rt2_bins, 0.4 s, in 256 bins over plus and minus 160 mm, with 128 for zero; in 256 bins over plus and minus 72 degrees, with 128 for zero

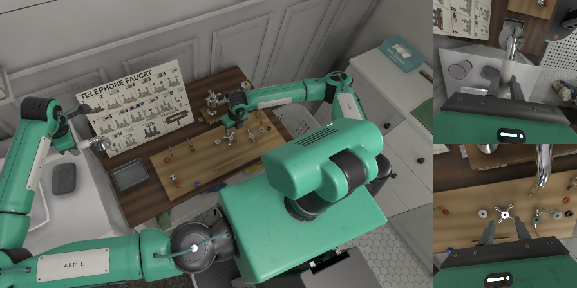R 521 -96 96, 0 0 -100, 15 -99 0, 44. L 505 498 343, 0 0 -100, -99 -13 0, 23. Base. Camera -6 270 1141, 41 -23 -88, -38 -92 7

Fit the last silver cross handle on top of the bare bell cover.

0 125 128 112 129 128 130 154 128 128 128 128 128 128 255 128 128 128
